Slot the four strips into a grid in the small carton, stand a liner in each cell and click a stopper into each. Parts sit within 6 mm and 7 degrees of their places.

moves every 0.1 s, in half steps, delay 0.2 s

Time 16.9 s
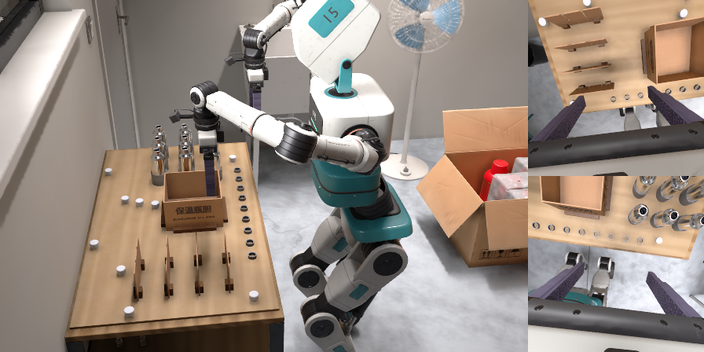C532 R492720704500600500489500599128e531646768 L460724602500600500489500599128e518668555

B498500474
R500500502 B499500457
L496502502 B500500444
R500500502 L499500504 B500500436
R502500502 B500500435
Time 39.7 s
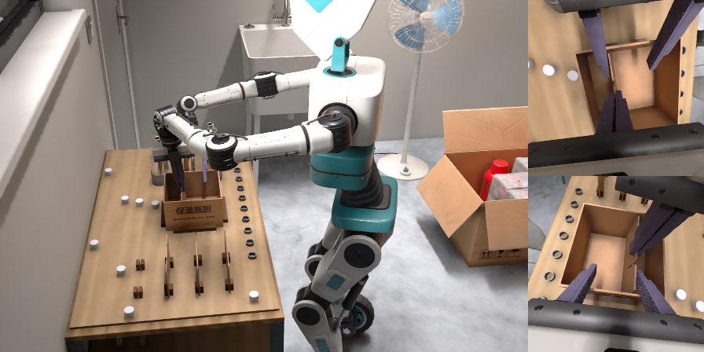C532 R441767670507581442401500488078e505707740 L434766657510599501599490512002e473697597

hold
L500500500500500500512
hold
hold
hold
hold
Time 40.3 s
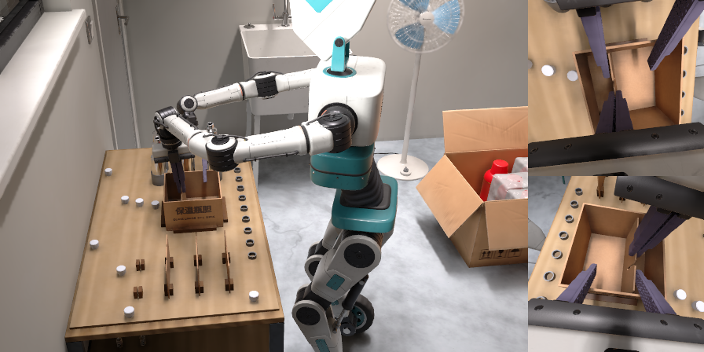C532 R441767670507581441401500488078e505707740 L434766657510599501599490512014e473697597

hold
L498496500
L498482500
L496466499
L495458491
L497460478
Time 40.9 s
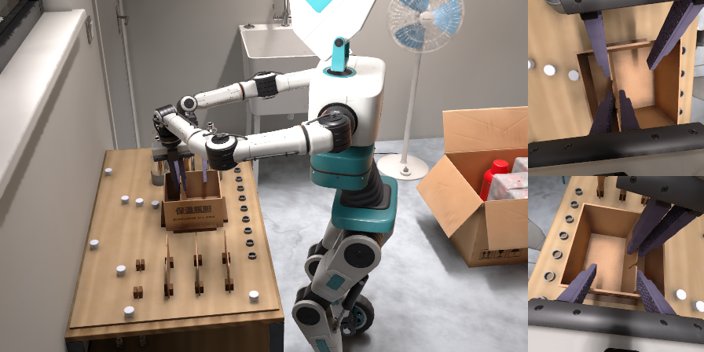C532 R441767670507581441401500488078e505707740 L433761656510600501599490512014e473695597

L498474452
L499488426500500502500
L500498407501500504500e520496421
L499498401e528494418
L499498399498500502500e531492424
